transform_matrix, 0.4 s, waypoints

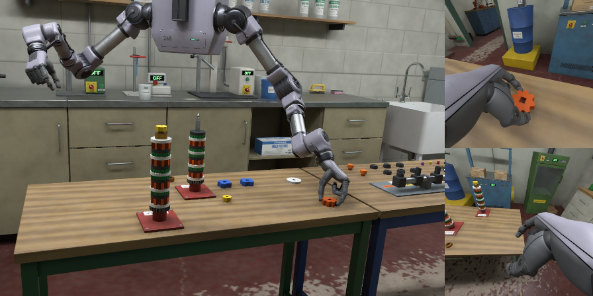R 483 -317 323, -18 42 -89, 95 31 -5, 40, tips 15 9 124, 24 84 126, 5 43 74, -11 40 66, -27 38 59. L 350 677 15, 43 -13 -89, -19 -98 5, 29, tips 14 -15 124, 23 -73 125, 5 -43 72, -11 -40 63, -27 -38 57. Base. Camera 1703 708 493, -93 -29 -24, -31 95 6
right matrix: -0.258 0.949 -0.181 0.483 0.854 0.312 0.417 -0.317 0.452 -0.047 -0.891 0.323; gripper: 0.040; thumb: 0.015 0.009 0.124; index: 0.024 0.084 0.126; middle: 0.005 0.043 0.074; ring: -0.011 0.040 0.066; little: -0.027 0.038 0.059
left matrix: 0.881 -0.189 0.433 0.350 -0.146 -0.981 -0.130 0.677 0.449 0.051 -0.892 0.015; gripper: 0.029; thumb: 0.014 -0.015 0.124; index: 0.023 -0.073 0.125; middle: 0.005 -0.043 0.072; ring: -0.011 -0.040 0.063; little: -0.027 -0.038 0.057
base: 0.000 0.000 0.000

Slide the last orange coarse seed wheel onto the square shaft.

right matrix: -0.258 0.949 -0.181 0.483 0.854 0.312 0.417 -0.317 0.452 -0.047 -0.891 0.324; gripper: 0.039; index: 0.023 0.084 0.125; middle: 0.005 0.043 0.073
left matrix: 0.882 -0.194 0.430 0.351 -0.151 -0.980 -0.133 0.674 0.447 0.052 -0.893 0.029; gripper: 0.014; thumb: 0.016 -0.025 0.123; index: 0.022 -0.063 0.123; middle: 0.005 -0.043 0.067; ring: -0.011 -0.041 0.058; little: -0.027 -0.038 0.054
base: 0.000 0.000 -0.001
